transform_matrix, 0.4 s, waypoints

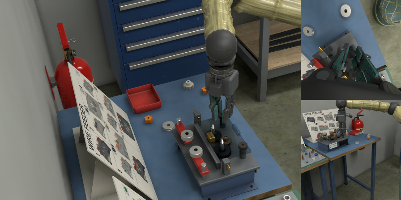R 736 -212 130, 0 0 -100, -44 90 0, 21. Camera 1401 611 1009, -37 -70 -61, -84 54 -11
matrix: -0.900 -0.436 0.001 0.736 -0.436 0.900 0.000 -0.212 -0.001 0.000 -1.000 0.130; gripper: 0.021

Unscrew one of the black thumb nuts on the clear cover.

matrix: -0.956 -0.294 0.001 0.736 -0.294 0.956 0.000 -0.212 -0.001 0.000 -1.000 0.129; gripper: 0.032
